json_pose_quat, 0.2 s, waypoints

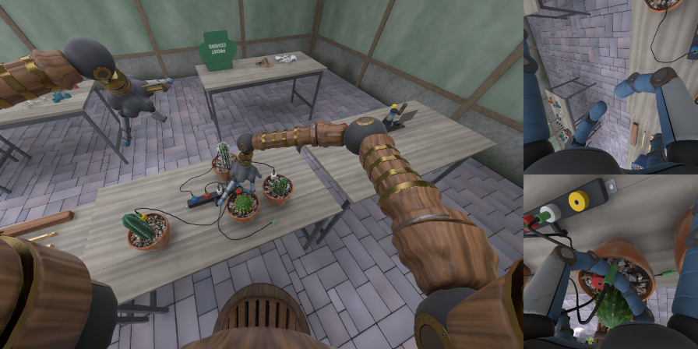R 618 122 138, -16 13 -98, -64 -77 0, 10, tips 0 -15 163, 139 0 163, 1 14 163, -142 0 161. L 700 448 518, 56 18 -81, -29 -87 -39, 25, tips 0 22 163, 144 0 159, 0 -23 163, -140 0 163. Base. Camera 114 6 886, 63 2 -77, 3 -100 0
{"right": {"position": [0.618, 0.122, 0.138], "rotation": [0.036, -0.935, 0.340, 0.099], "gripper": 0.010, "thumb": [0.000, -0.015, 0.163], "index": [0.139, 0.000, 0.163], "middle": [0.001, 0.014, 0.163], "ring": [-0.142, 0.000, 0.161]}, "left": {"position": [0.700, 0.448, 0.518], "rotation": [0.155, -0.931, 0.199, -0.266], "gripper": 0.025, "thumb": [0.000, 0.022, 0.163], "index": [0.144, 0.000, 0.159], "middle": [0.000, -0.023, 0.163], "ring": [-0.140, 0.000, 0.163]}, "base": [0.000, 0.000, 0.000]}

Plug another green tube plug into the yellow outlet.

{"right": {"position": [0.619, 0.121, 0.138], "gripper": 0.000, "thumb": [0.000, -0.004, 0.155], "index": [0.131, 0.000, 0.169], "middle": [0.000, -0.003, 0.150], "ring": [-0.135, 0.000, 0.167]}, "left": {"gripper": 0.026, "index": [0.146, 0.000, 0.157], "ring": [-0.145, 0.000, 0.158]}}
